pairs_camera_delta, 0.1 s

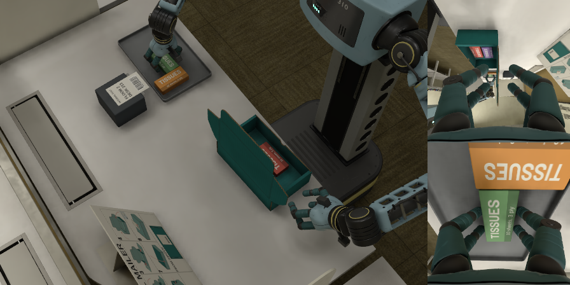R -167 -275 1924, -7 38 92, -79 55 -29, 52, tips 19 -33 131, 19 36 131, -19 35 131, -19 -33 131. L 224 157 1454, -46 -11 88, -77 55 -33, 32, tips 19 24 131, 19 -24 131, -19 -24 131, -19 24 131. Base. Camera 2316, -2 -49 -87

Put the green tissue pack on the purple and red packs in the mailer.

R: position x=+0 y=+0 z=+0 rotation rx=+0.1 ry=+0.1 rz=+0.1 grip=-19 thumb thumb_x=+0 thumb_y=+5 thumb_z=+0 index index_x=+0 index_y=-5 index_z=+0 middle middle_x=+0 middle_y=-5 middle_z=+0 ring ring_x=+0 ring_y=+5 ring_z=+0 | L: position x=+0 y=+0 z=+0 rotation rx=+0.0 ry=+0.0 rz=-0.1 grip=+1 thumb thumb_x=+0 thumb_y=+0 thumb_z=+0 index index_x=+0 index_y=+0 index_z=+0 middle middle_x=+0 middle_y=+0 middle_z=+0 ring ring_x=+0 ring_y=+0 ring_z=+0 | base forward=+0 left=+0 turn_left=+0.0
